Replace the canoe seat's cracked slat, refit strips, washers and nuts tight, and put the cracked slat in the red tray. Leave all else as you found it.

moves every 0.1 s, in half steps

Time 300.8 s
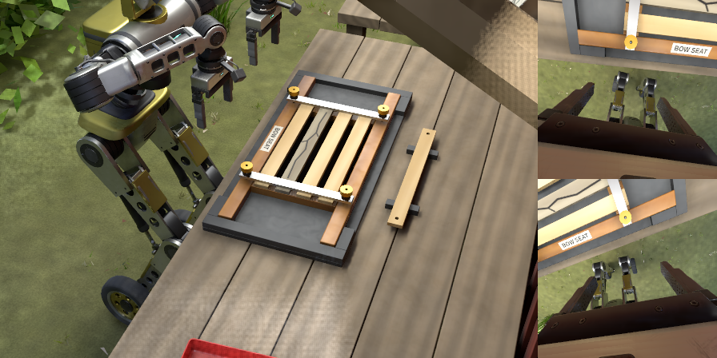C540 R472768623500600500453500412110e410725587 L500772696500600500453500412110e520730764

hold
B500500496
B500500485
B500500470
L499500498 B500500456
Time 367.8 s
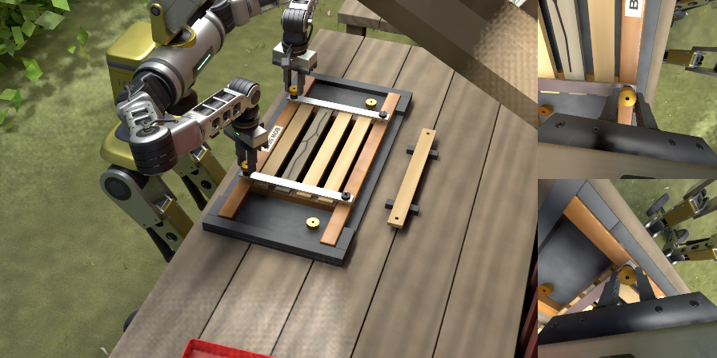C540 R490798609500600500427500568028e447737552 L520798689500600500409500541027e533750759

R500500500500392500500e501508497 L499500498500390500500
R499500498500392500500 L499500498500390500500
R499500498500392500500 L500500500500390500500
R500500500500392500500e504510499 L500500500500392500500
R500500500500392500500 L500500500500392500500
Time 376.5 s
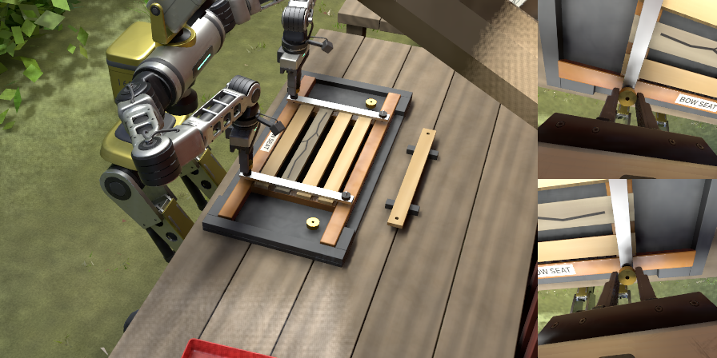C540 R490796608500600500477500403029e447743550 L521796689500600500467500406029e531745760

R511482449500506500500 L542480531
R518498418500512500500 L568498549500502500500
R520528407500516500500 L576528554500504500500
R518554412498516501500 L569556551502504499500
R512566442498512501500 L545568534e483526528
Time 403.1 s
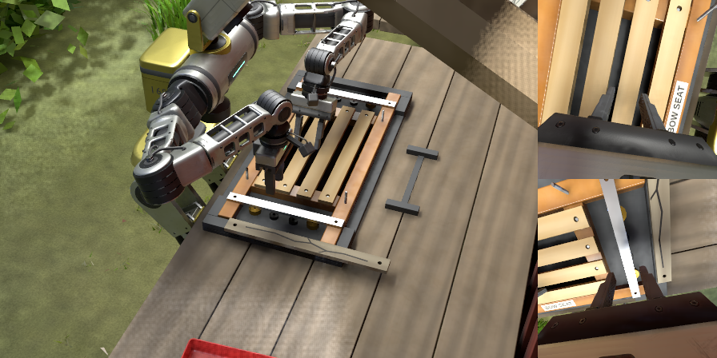C540 R506789583500600500465500406042e450745539 L527804638486593465407500536043e564760722

R466498513 L503454507504490499500
R474500510 L510446526506474498500
L519442557510452498500
R498500501 L528452586516434498500e485446561
L532472601519424499500e478454572
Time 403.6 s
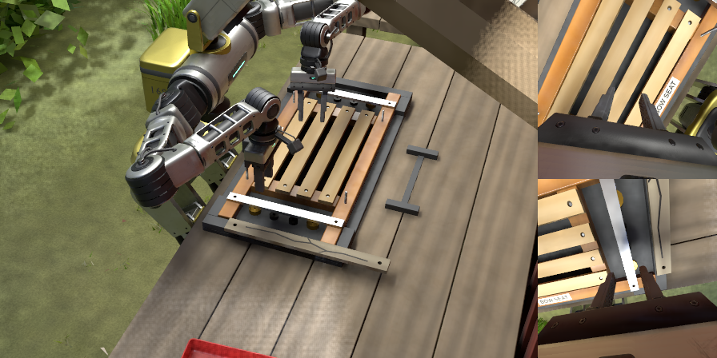C540 R501789585500600500465500406042e446746539 L531790649499596470400500501043e562748730

L533488609520418503500e473470581
L533496614520416507500e467484581
L533500614519416510500e462498587
L530502613518418513500e455506585
L527502610516424515500e450516588
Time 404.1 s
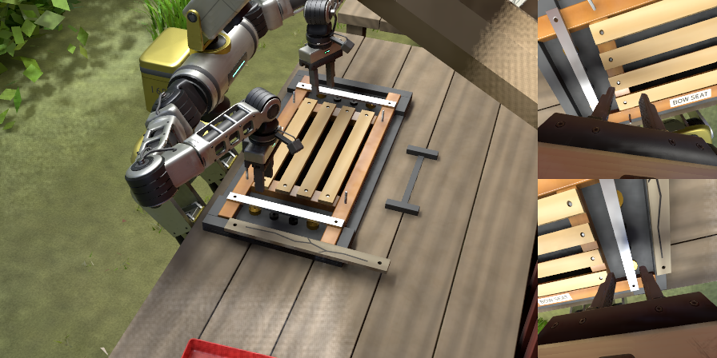C540 R501789584500600500465500406042e446746539 L540788680508599491428500430043e552745754

L524502602512432515500e443520581
L519502583509448512500
L514502559505466507500
L508502533503482503500
L503502514
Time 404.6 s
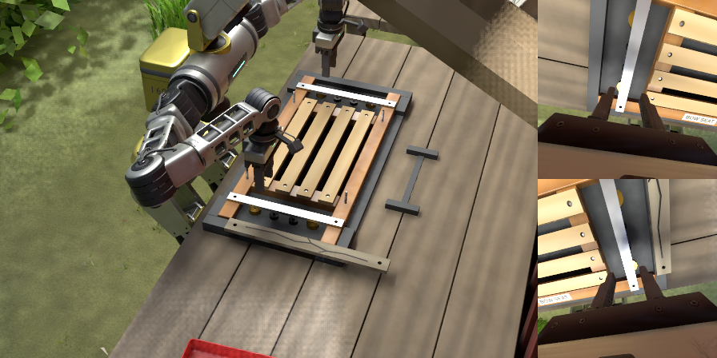C540 R501789585500600500465500406042e446746539 L544789700501600499464500407043e540750770

L501500502501498502500
hold
hold
R513510495 L515510494
R530520489 L530522489
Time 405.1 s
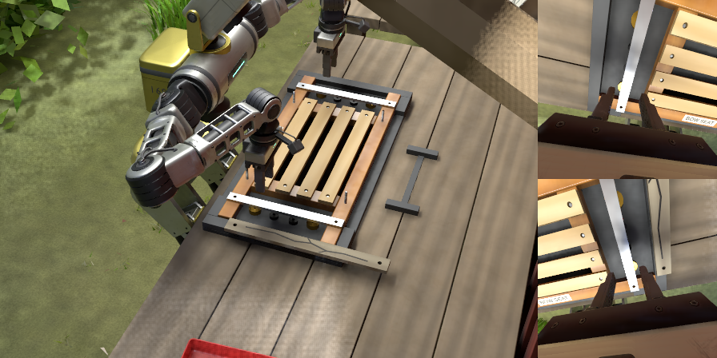C540 R502789584500600500465499406042e447746539 L545789699500600500465500406043e540750770

R547540482 L546540480
R554556479 L554554478
R539560485 L541560484
R519554493 L521556492
R506540498501500497500e500504500 L506540498
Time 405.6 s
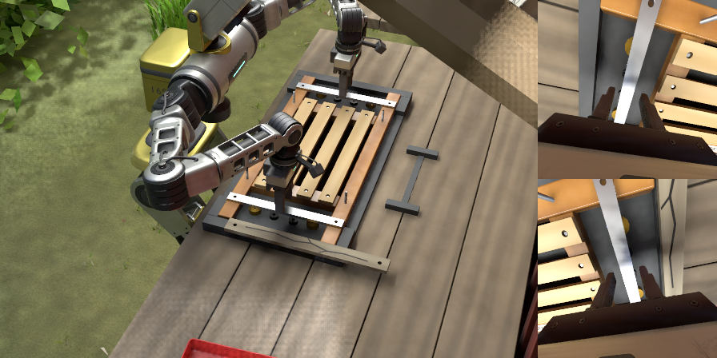C540 R512803580499600500465499406042e454749538 L556803695499600500465500406043e545754766

R502524499e496500500 L500524500
R500510500 L500510500
L500502500
hold
R500500500
R500500500500500500460 L500500500500500500460
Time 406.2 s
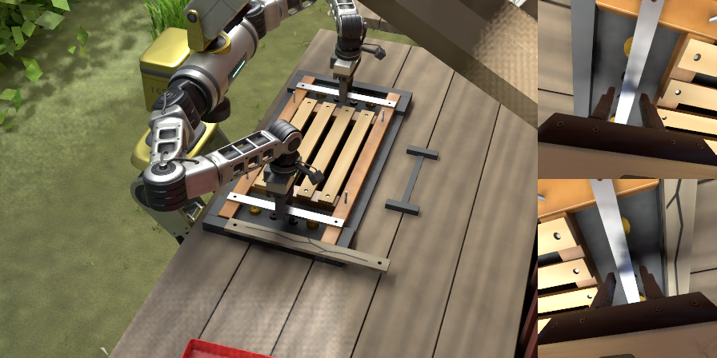C540 R512807580500600500465500406042e453749538 L556806695500600500465500406043e544756766

R500500500500500500460 L500500500500500500460
R500500500500500500463 L500500500500500500460
L500500500500500500490
R500498500 L500498500500500500490
R500486500 L500486500500500500490
R501472502 L499472498
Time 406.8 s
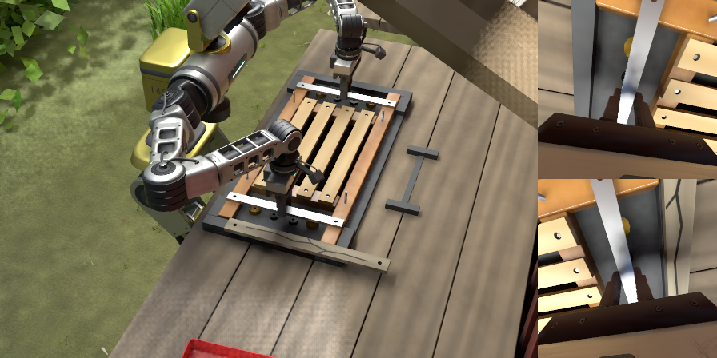C540 R512806580500600500465500406023e453749538 L556805695500600500465500406023e544755766

R506452515 L494452485
R513440534 L487440466e524468467
R525454561 L478454438e540462442
R531478580 L472478421
R526502567 L477502434
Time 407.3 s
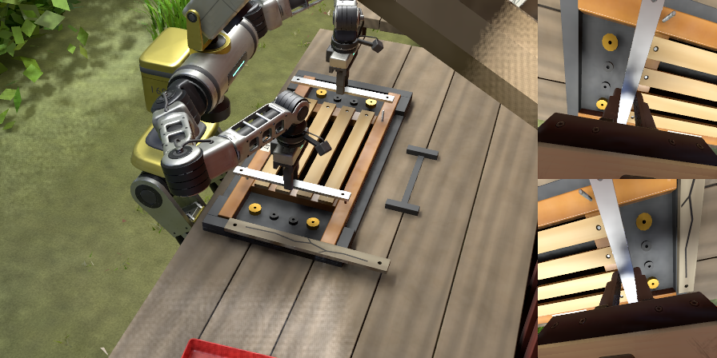C540 R517794592500600500465500406023e466740541 L552794683500600500465500406023e553748754

R516514541 L483514460
R507510519 L491512482
R501504504500502500500
hold
L500498500
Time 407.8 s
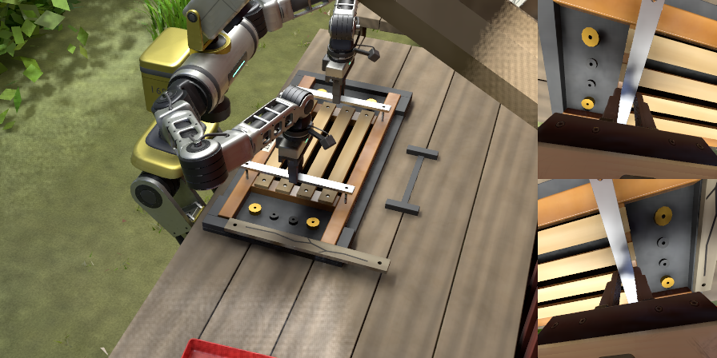C540 R519797598500600500464500407023e472740543 L549796677500600500465500406023e556748749

hold
R500500500 L500500500
R500502500 L500502500
R500506500 L500506500
R500508500 L500508500
R500510500 L500510500
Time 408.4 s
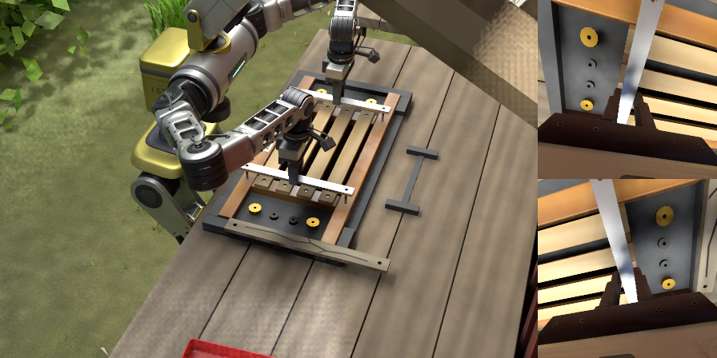C540 R519798598500600500464500407023e472740543 L550798677500600500465500406023e556749749

R500510500 L500510500
R500510500 L500510500
R500510500 L500510500
R498510501 L500510500
R498510501 L500510500
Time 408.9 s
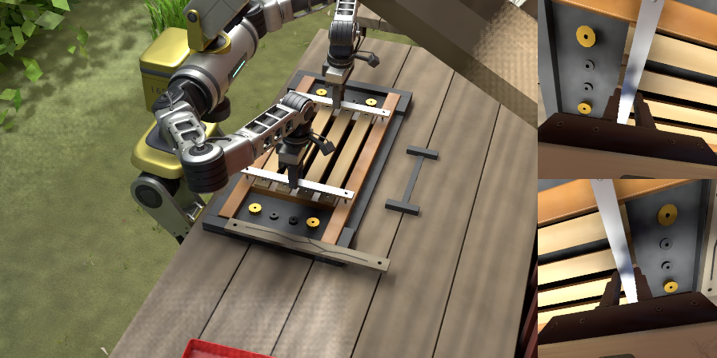C540 R519801598500600500464500407023e473741543 L550801677500600500465500406023e556750749

R500510500 L500510500
R500510500 L500510500
R500510500 L500510500
R500510500 L500510500
hold
